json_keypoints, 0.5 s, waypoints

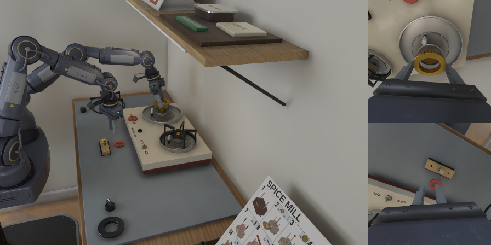R 459 -14 126, 3 1 -100, -47 88 0, 25. L 722 137 163, 29 -11 -95, 35 94 0, 83. Base. Camera 348 -1190 827, 31 81 -50, 94 -33 4
{"right": {"points": [455.6, -15.5, 245.9, 470.0, -34.0, 126.1, 448.5, 6.0, 125.9]}, "left": {"points": [687.3, 149.7, 277.1, 739.8, 185.0, 162.9, 703.9, 88.9, 162.8]}, "base": [0.0, 0.0, 0.000]}

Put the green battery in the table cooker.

{"right": {"points": [414.9, 9.4, 214.8, 426.6, -10.4, 94.8, 403.8, 28.8, 94.7]}, "left": {"points": [688.8, 149.9, 269.4, 740.7, 182.5, 155.5, 707.8, 91.6, 155.5]}}
